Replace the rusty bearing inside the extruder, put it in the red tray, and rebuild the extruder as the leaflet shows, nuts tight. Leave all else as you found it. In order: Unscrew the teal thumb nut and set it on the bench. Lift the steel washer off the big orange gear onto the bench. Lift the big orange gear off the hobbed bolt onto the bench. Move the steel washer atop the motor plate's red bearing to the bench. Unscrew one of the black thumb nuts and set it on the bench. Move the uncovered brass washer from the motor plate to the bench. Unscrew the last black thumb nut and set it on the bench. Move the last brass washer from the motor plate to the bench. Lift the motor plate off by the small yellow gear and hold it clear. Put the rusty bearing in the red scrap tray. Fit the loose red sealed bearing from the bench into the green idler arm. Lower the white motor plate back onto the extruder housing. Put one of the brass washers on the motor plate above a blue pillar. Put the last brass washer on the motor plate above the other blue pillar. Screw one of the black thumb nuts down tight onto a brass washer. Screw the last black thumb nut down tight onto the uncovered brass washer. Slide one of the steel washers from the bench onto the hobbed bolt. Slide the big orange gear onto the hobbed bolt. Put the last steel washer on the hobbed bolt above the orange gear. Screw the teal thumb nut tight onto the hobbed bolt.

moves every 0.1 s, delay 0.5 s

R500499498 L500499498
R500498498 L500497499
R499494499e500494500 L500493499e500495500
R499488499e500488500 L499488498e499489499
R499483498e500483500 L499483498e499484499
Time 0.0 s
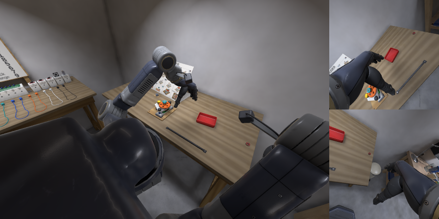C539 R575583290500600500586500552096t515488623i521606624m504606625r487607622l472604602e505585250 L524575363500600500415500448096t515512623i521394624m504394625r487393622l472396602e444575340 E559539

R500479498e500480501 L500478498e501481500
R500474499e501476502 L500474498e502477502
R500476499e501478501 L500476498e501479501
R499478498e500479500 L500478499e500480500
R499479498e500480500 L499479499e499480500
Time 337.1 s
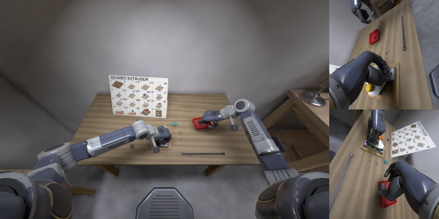C550 R561647342500600500406500533010t517529607i518565608m506543574r490540566l479539560e599609262 L498662324499600500409499459017t516470624i524438625m506439625r490459558l479460552e404601283 E500550

L500499499499552499500
L500499499500552500500
L499500499500552500500e552486522
L499500499500543500500
L499499499500523500500
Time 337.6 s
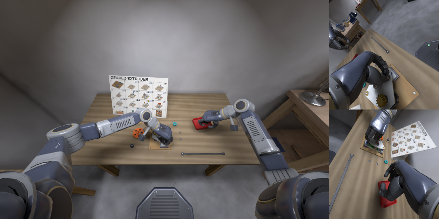C550 R561647342500600500406500533010t517529607i518565608m506543574r490540566l479539560e599609262 L498661325499600500406499535017t516470624i524438625m506439625r490458556l478459551e412593296 E500550

hold
hold
L498500499
hold
hold
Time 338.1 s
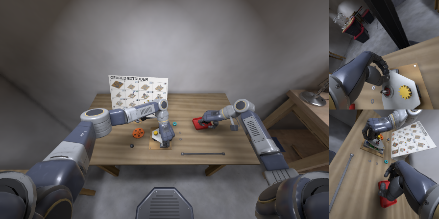C550 R561647342500600500406500533010t517529607i518565608m506543574r490540566l479539560e599609262 L498661324500600499472500596017t515470625i524438625m506438625r490457556l478458551e436586308 E500550

hold
Lt500494499i500503499m500503499
L499499499500498500500t500501500i500499500m500499500
L499499499500496500500t500502500i500498500m500498500
L499499498501491499500t500503500i500497500m500497500
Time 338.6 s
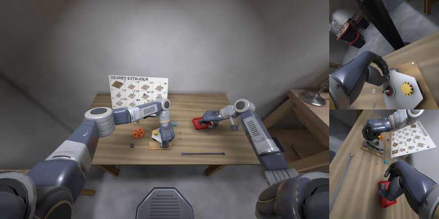C550 R561647342500600500406500533010t517529607i518565608m506543574r490540566l479539560e599609262 L498662324500600499478500598017t515470625i524438625m506438625r490457556l478458551e438586309 E500550

L499498498501474500500t500504500i500497500m500497500e473504493
L499496499500457500500t500505500i500494500m500494500r500501502l500501502
L499496499500449500500t500503500r500501504l500501503e451511479
L499498498500448500500i500497500r501503505l501502506e453511475
L500498498500450499500r500501506l501501504
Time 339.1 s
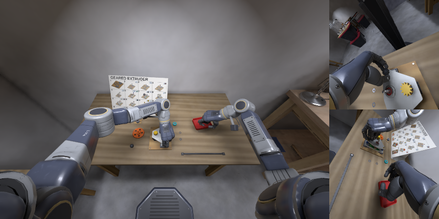C550 R561647342500600500406500533010t517529607i518565608m506543574r490540566l479539560e599609262 L498662325499600499475500597020t515472625i524436626m506437626r490457556l478458551e438586309 E500550

L501498499500452500500l500500502e467505476
L501499500500456500500r500499503l500500502
L501499500500460500500r500500502e483512478
L500499500500461500500r500500502
L499500500500461500500t500499500l501500501e497525473
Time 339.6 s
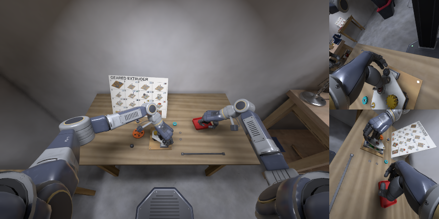C550 R561647342500600500406500533010t517529607i518565608m506543574r490540566l479539560e599609262 L498661324499600500415499553032t515477625i524430626m506430626r490459560l478460554e416591300 E500550

L499500500500460500500
L499500500501457500500l500500501
L498500501501454500500
L498500500500451501500l500501501
L498501498500448501500e549535471
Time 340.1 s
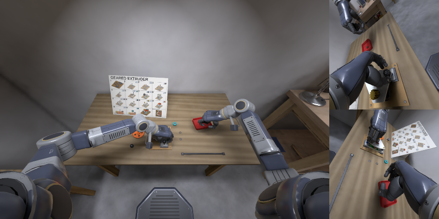C550 R561647342500600500406500533010t517529607i518565608m506543574r490540566l479539560e599609262 L498660325499600500404499473032t515477625i524430626m506430626r490460565l478460558e404596287 E500550

L498503497500449501500
L497505498500451502500e542511504
L497506498499458502500e533500519
L499503499500476501500
L499501498500492501500
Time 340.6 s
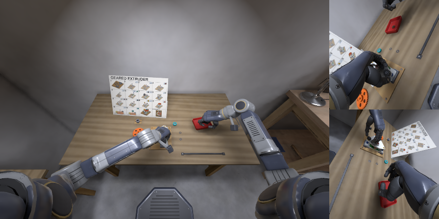C550 R561647342500600500406500533010t517529607i518565608m506543574r490540566l479539560e599609262 L498660325501600500455500411031t515476625i524430626m506430626r490459566l478461559e416619266 E500550

hold
L499499498500500500500
L499500499t500494500i500506500m500506500
hold
L499500499500501500500t500494500i500506500m500506500
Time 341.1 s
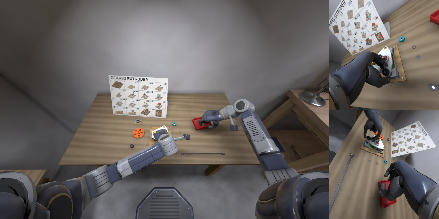C550 R561647342500600500406500533010t517529607i518565608m506543574r490540566l479539560e599609262 L498662325500600500531500405031t515476625i524430626m506430626r490459566l478461560e434625267 E500550

Lt500499500i500506500m500506500
L499500499500502500500i500506500m500506500
L499500499t500496499i499502499m500502499
L499500498500503500500t501490497i499502498m500502498r500500499l501500499
L499499498500505500500t501485496i499503498m500503497r500500497l501500497
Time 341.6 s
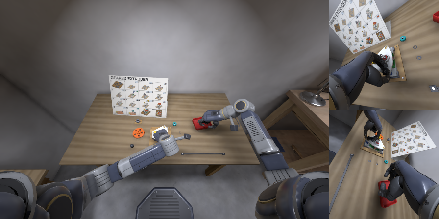C550 R561647342500600500406500533010t517529607i518565608m506543574r490540566l479539560e599609262 L498662325500600500532500405023t515472625i524434626m506435626r490459566l478461560e435625267 E500550

L499499499500510500500t501486496i499506498m500505497
L500499500500524500500r500500497l501500497e483501487
L499498500500538500500t500488497r500500497l501499497e472498486
L499497501500546499500e461490498
L499498501500550499500r500500497l500500498
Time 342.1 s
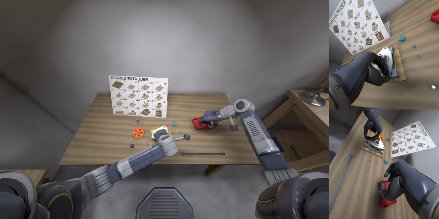C550 R561647342500600500406500533010t517529607i518565608m506543574r490540566l479539560e599609262 L498662325500600500528500404018t515471625i524438625m506438626r490459566l479461559e434625266 E500550

L499499499500550499500l500500498e452467531
L500500498500548500500r500499497
L500499499500546500500
L501498499500542499500r500499498l500499499
L501498499500540499500
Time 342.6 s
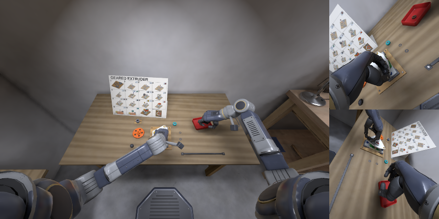C550 R561647342500600500406500533010t517529607i518565608m506543574r490540566l479539560e599609262 L498661325500600499475499403017t515470624i524438625m507438625r490460561l479460555e423623262 E500550

L500498499500540499500
L500498499500540499500r499499499l500499499
L501498499499542500500
L501498499499547500500
L501499498500551499500
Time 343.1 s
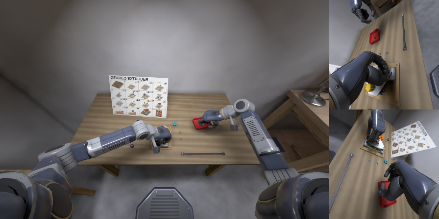C550 R561647342500600500406500533010t517529607i518565608m506543574r490540566l479539560e599609262 L498662324499600500409499458017t515470624i524438625m507438625r490459558l479460552e404602282 E500550

L500499498500552499500e544489527
L499499498500552499500
L499500499500552499500e552485522
L499500499500542500500
L499499499500521500500
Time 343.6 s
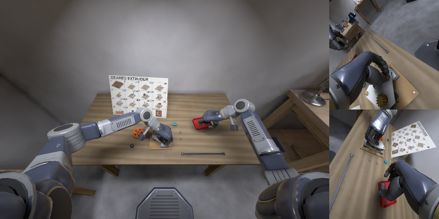C550 R561647342500600500406500533010t517529607i518565608m506543574r490540566l479539560e599609262 L498662325499600500407499536017t515470624i524438625m507438625r490458556l478459551e413593297 E500550

hold
R498499499
hold
hold
hold
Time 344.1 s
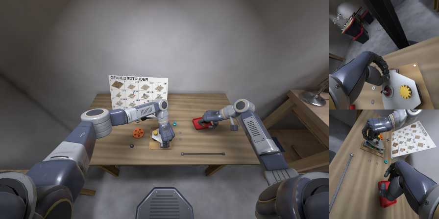C550 R561647342500600500406500533010t517529607i518565608m506543574r490540566l479539560e599609262 L498662324500600500473500596017t515470624i524438625m507438625r490458556l478459551e437587308 E500550

Lt499493498i500504499m500503499
L499499499501498500500t500499500i500501500m500501500
L499499499501496500500t500501500i500499500m500499500
L499499498500491500500t500502500i499497500m500497500
L499497498500474500500t500503500i500496500m500496500e475505493
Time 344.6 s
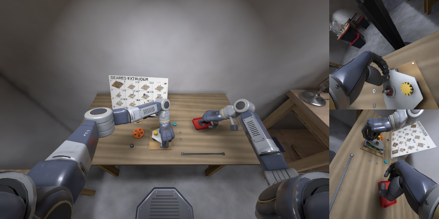C550 R561647342500600500406500533010t517529607i518565608m506543574r490540566l479539560e599609262 L498662324500600499478501597017t515470624i524438625m507438625r490458556l478459551e438586309 E500550

L499496499500457500500t500505500i500494500m500495500r500501501l500501501
L498497499500449500500i500496500m500496500r501503503l501502503e451513478
L499498498500448499500r500501506l501502505
L500498498500449500500r500500505e459509473
L501498499500450500500r500501503
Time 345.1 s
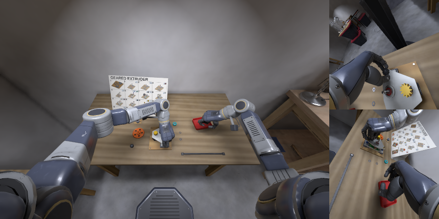C550 R561647342500600500406500533010t517529607i518565608m506543574r490540566l479539560e599609262 L498662324500600500471500596021t515472625i524436625m507436625r490458556l478459551e436587308 E500550

L501499500500454500500r500500502l500500502e475509475
L501499500500458500500r500500502e484516475
L500499500500459500500r500500502l500500502
L500499500500459500500r500500502
L499500500500460500500l501500502e510536466
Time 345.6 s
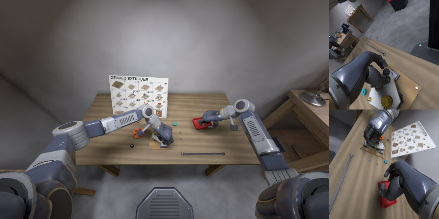C550 R561647342500600500406500533010t517529607i518565608m506543574r490540566l479539560e599609262 L498661324499600500406499535031t515477625i524430625m507431625r490460562l479461556e412593296 E500550

L498500501501457500500
L498501500501452501500
L498501499500449501500e545539464
L498501498500448501500
L498502497500450501500e547518490
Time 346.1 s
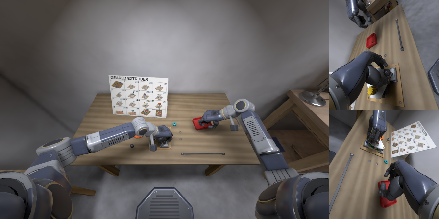C550 R561647342500600500406500533010t517529607i518565608m506543574r490540566l479539560e599609262 L498660325500600499410499456031t515477625i524430625m507431625r490460565l478461558e404602282 E500550

L497503496500453502500
L498503498500454502500e533498527
L499504499500452501500
L499503500500456500500
L500501499500474500500
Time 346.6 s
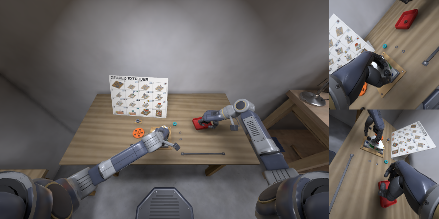C550 R561647342500600500406500533010t517529607i518565608m506543574r490540566l479539560e599609262 L498660325501600500479500402031t515477625i524430625m507431625r490460566l479461560e423624262 E500550

hold
hold
hold
hold
Lt500497500i500502500m500502500
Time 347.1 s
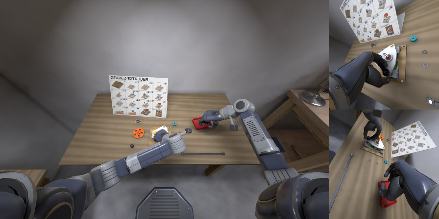C550 R561647342500600500406500533010t517529607i518565608m506543574r490540566l479539560e599609262 L497662325500600500562500422031t515477625i524430625m507431625r490460566l479461560e443623272 E500550

L499500499500501500500t500494500i500505500m500505500
Lt500494500i500505500
L499499499500502500500t500494500i500505500m500505500
L499499499t500500499i500505500m500505500
L499500499500502500500i500505500m500503500
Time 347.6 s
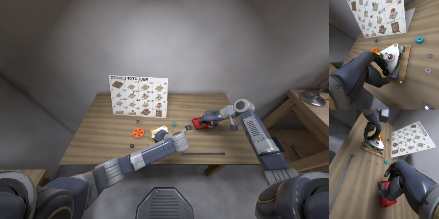C550 R561647342500600500406500533010t517529607i518565608m506543574r490540566l479539560e599609262 L497662325500600500568500426031t515477625i524430625m507431625r490460566l479461560e445622274 E500550

L500500498500504500500m499500500
L500499498500509500500t500492499i499501499m499502499e492501498
L500499498500525499500t501488498i499503498m500505498r500499498l500500498
L499499498500541499500t500490498i499504498m500505498r500500497e469508472
L498499499500546500500t500491498i499505499r500500497l501500497
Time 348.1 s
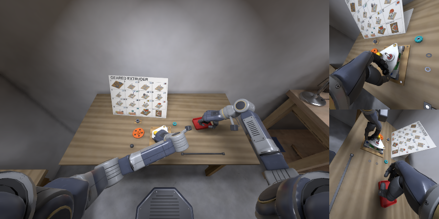C550 R561647342500600500406500533010t517529607i518565608m506543574r490540566l479539560e599609262 L497662325500600500566500425020t515472625i524437626m507436626r490460566l479461560e444623274 E500550

L499498500500545500500r500500497e472503471
L499498501500546500500t499490498i499506499m500505498r500500497l501499497e468496486
L499499501501549499500t500489497i499507498m500506498r500500497e457485507
L499499500501550499500t500488497r500500497l500500498
L499500499500549500500r500499497l500500498
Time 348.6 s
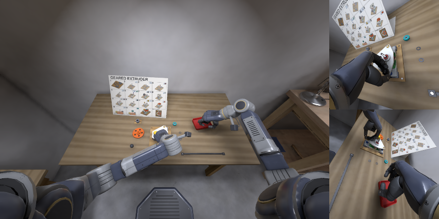C550 R561647342500600500406500533010t517529607i518565608m506543574r490540566l479539560e599609262 L497662324500600499534499406018t516471624i524438625m506437626r490460564l479461558e435625267 E500550

L499500499499547500500l500500498
L499498499499544500500l500499498
L500498499500542500500t500488497r499499498
L500498500500541499500
L500498500499541499500
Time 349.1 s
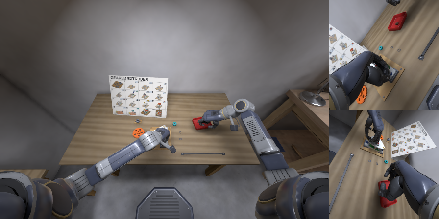C550 R561647342500600500406500533010t517529607i518565608m506543574r490540566l479539560e599609263 L498661325500600500446500416018t515471625i523438626m506437626r490460560l479460554e415620264 E500550

L500498500500544500500r500498499l500499499
L500498499500548499500
L500499499500551499500
L500499499500552499500t499489497i500505498e544487530
L500500499500552500500t499488496
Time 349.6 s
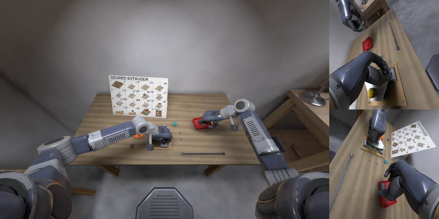C550 R561647342500600500406500533010t517529607i518565608m506543574r490540566l479539560e599609262 L498662324499600500401499483018t515471625i523438626m506438626r490459556l479459552e404598286 E500550

L499500499500552500500
L499500499500544499500e545486517
L499499499500524500500t500488497
Lt500492498i499504499m500505498
hold
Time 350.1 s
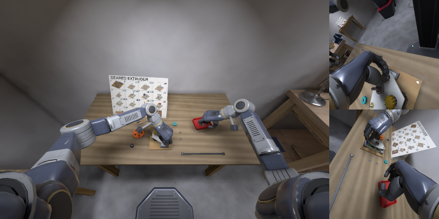C550 R561647342500600500406500533010t517529607i518565608m506543574r490540566l479539560e599609262 L498662324500600500426500568018t515471625i524438626m506438626r490457556l478458551e421592301 E500550

Lt500491498
hold
Lt500492498i499503499m500504498
Lt500497499i500501499m500502499
L499499499500499500500t500501500i500499500m500499500
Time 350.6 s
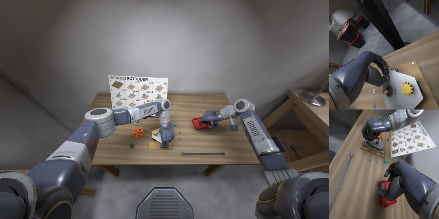C550 R561647342500600500406500533010t517529607i518565608m506543574r490540566l479539560e598609262 L497662324500600500478500598018t515471624i524438625m506437626r490457556l478458551e438587308 E500550

L499499499500496499500t500502500i500498500m500498500
L499499499500493499500t500503500i500497500m500497500
L499498498500477500500t500504500i500496500m500496500
L499497498501457501500t500504500i500494500m500495500r500502504l500501503e458511485
L499497498501448500500t500502500
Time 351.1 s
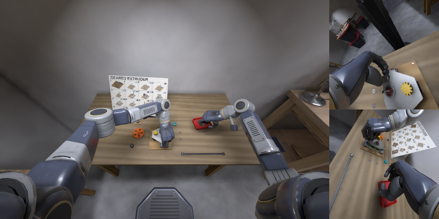C550 R561647342500600500406500533010t517529607i518565608m506543574r490540566l479539560e599609262 L497662324500600500478500598019t515471624i524438625m507437626r490457556l478458551e438587308 E500550

L499497499500446499500r500502507l501502506e452514472
L500498499500448500500l500501503
L501499499500451500500r500500504l500500503
L501499499500453500500r500500502l500500502e476513472
L501499500500456500500r500500502e484517472
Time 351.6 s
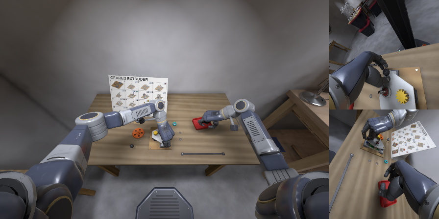C550 R561647342500600500406500533010t517529607i518565608m506543574r490540566l479539560e598609262 L497661324499600500444500583029t515476624i524433625m507432626r490457557l478459551e427590305 E500550

L500499500500458500500l501500501
L499499500500458500500r500500501l501500501e501528469
L499499501500457500500
L499500501500454500500
L498501500501450501500l500500501
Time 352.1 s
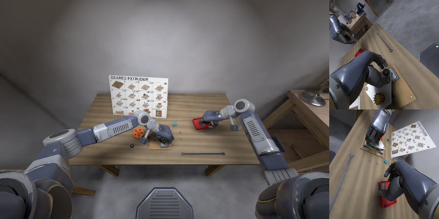C550 R561647342500600500406500533010t517529607i518565608m506543574r490540566l479539560e599609262 L498661324499600500400499501032t515477624i524430625m507430626r490459564l478460557e407597289 E500550

L497501499501449501500
L497501497500452501500e545524477
L498502497499455501500
L498504498499456502500e533504514
L498506498499456502500e528497529
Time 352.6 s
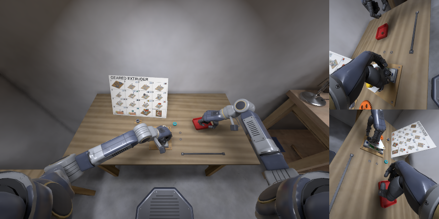C550 R561647342500600500406500533010t517529607i518565608m506543574r490540566l479539560e599609262 L499660325501600499431500428032t515477624i524430625m507430626r490459566l479460559e410614270 E500550

L498504499500463501500e523494529
L499501499501481500500
hold
L499500498500499501500
hold
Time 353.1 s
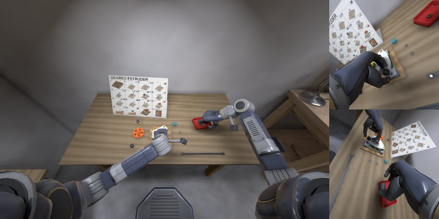C550 R561647342500600500406500533010t517529607i518565608m506543574r490540566l479539560e599609263 L498661325501600499514499401032t515477624i524430625m507430626r490459566l479460560e432626262 E500550

hold
Lt500495500i499505500m500506500
L499499499500501499500
L499499499500502499500t500495500i500505500m500506500
L499500499500502500500t500496500i500505500m500506499
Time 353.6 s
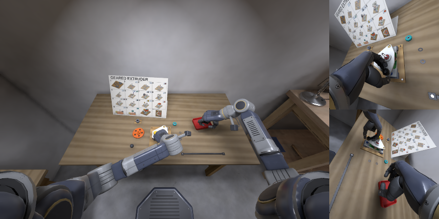C550 R561647342500600500406500533010t517529607i518565608m506543574r490540566l479539560e599609262 L497662325500600500546500411032t515477624i524430625m507430626r490459566l479460560e439624269 E500550

L499500499500502500500t500498500i500505500m500506500
L499500499500502500500t500499500i500501500m500501500
L500499498500504500500t501494498i500501499m499502498l500500499
L500499498500509500500t501489497i499503499m499504498r500500497l500500497
L499499499500522500500t501488496i499505498m499506497
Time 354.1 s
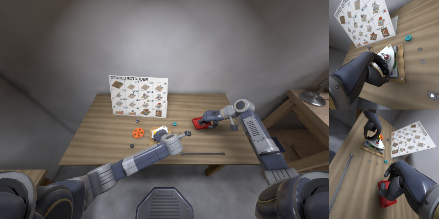C550 R561647342500600500406500533010t517529607i518565608m506543574r490540566l479539560e599609262 L497662325500600500545500411022t515472624i524435625m507436626r490459566l479460560e438624269 E500550

L499499500500536500500t500490497r500500497l501499497e478505473
L499498500500543499500i499506499m500506498r500500497l501499498e475502474
L499498500501545499500l501499498e470496487
L499498501501545499500r500500497l500500498
L499499500500546500500
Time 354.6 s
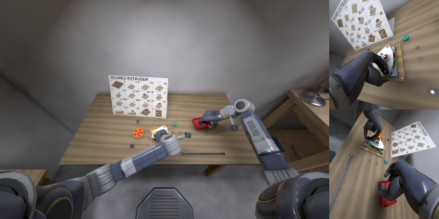C550 R561647342500600500406500533010t517529607i518565608m506543574r490540566l479539560e599609262 L498662324500600500538500407018t516470624i524437625m506438625r490459565l478460558e437625267 E500550

L499499499500547500500t499489497r500499497l500500498
L499499499500546500500
L500499499500544500500r500499498l500499498
L500498499499543500500
L500498499499543499500
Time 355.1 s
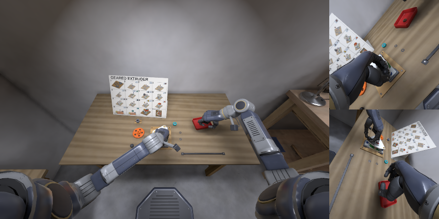C550 R561647342500600500406500533010t517529607i518565608m506543574r490540566l479539560e599609263 L498661325500600500461500408017t516470624i523437626m506439625r490459560l479459554e422624259 E500550

L501498499500544499500r499499499
L500498499500547499500
L500498499500552499500
L501499499500554499500e541485534
L500499498500555499500
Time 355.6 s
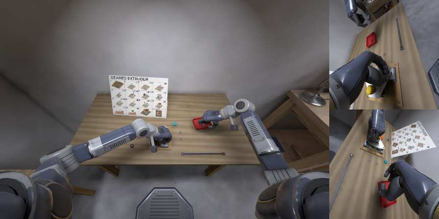C550 R561647342500600500406500533010t517529607i518565608m506543574r490540566l479539560e599609262 L498662324499600500405499469017t515470624i523438626m506439625r490459557l478459552e405603281 E500550

L499499499500555499500t499490498r500499499
L499500499500553500500e553482523
L499500499500535500500
L499499499500514500500
hold
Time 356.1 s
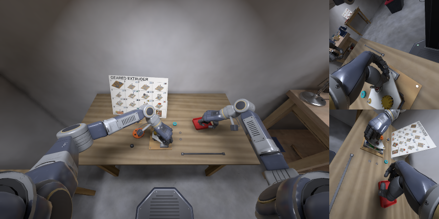C550 R561647342500600500406500533010t517529607i518565608m506543574r490540566l479539560e599609262 L498662324500600500418500557017t515470624i523438626m506439625r490458556l478458551e418595298 E500550

hold
Lt498489497i499505498
hold
Lt499494498i500503499m500503499
L499500499501499500500t500499500i500501500m500501500
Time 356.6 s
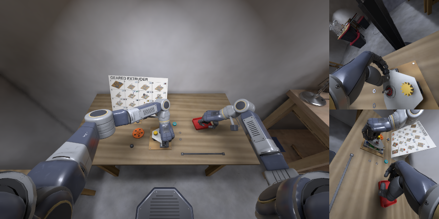C550 R561647342500600500406500533010t517529607i518565608m506543574r490540566l479539560e598609262 L497662324500600499478501598017t515470624i523438626m506439625r490457556l478458551e438588308 E500550

L499500499501497500500t500501500i500499500m500499500
L499499499500495500500t500502500i500497500m500497500
L499499499500486500500t500503500i500496500m500496500
L499497498500468500500t500506500i500494500m500493500r500501501l500501501e468508489
L499496498500453500500t500504500r500501502l500501504
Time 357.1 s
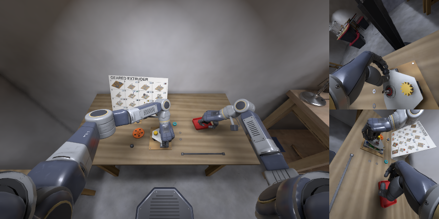C550 R561647342500600500406500533010t517529607i518565608m506543574r490540566l479539560e599609262 L498662324500600499478501598017t515470624i523437625m506439626r490457556l478458551e438588308 E500550

L498497499500447500500t500502500r500502506l500501503e451515474
L499498499500446500500r500501504l501501505
L500498499500448500500l501501504e462512470
L501499498500450500500r500502503l501501504e471513469
L501499499500453500500r500502503l500500502e482521466
